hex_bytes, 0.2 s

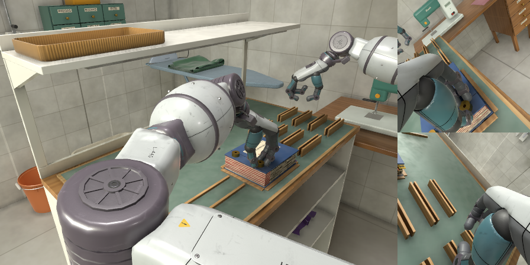R 414 393 1108, 0 100 0, -97 0 25, 14, tips 24 34 133, 26 82 135, 9 54 93. L 167 433 714, 0 100 2, -84 1 -54, 14, tips 22 -40 153, 34 -75 155, 9 -74 153. Base. Camera 519, -1 43 90, 100 2 0

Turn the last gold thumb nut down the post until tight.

800800800800800800E2880080080080080080080080080080B7F57F57EF805693DEB7F98568138077CD80C8007E0806800800800
